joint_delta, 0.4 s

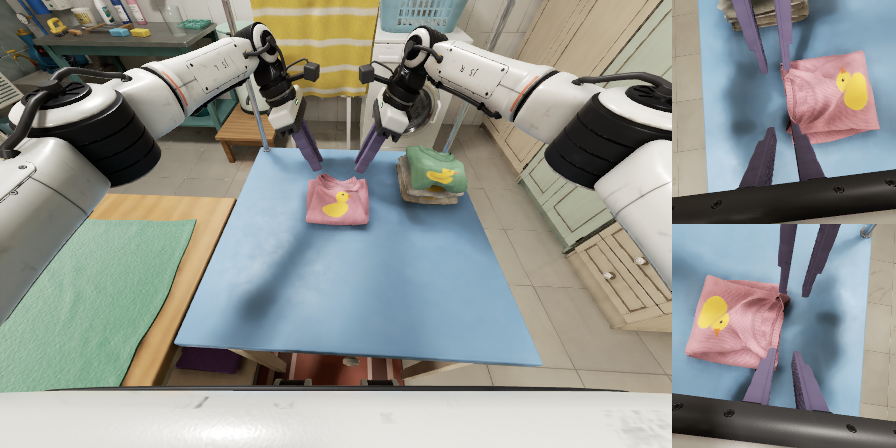R joints 91 13 -90 43 -72 80 -59, 630 -63 862, 2 36 -93, 100 -4 0, 24. L joints 92 5 -91 30 -69 84 -69, 636 52 863, -2 -36 -93, -100 5 1, 24. Torso joints 266. Base. Head 0 52. Camera 145 0 1228, 61 0 -79, 0 -100 0

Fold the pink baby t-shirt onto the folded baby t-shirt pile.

R503515500523500500509500 L505520495551495486550504 B500500500
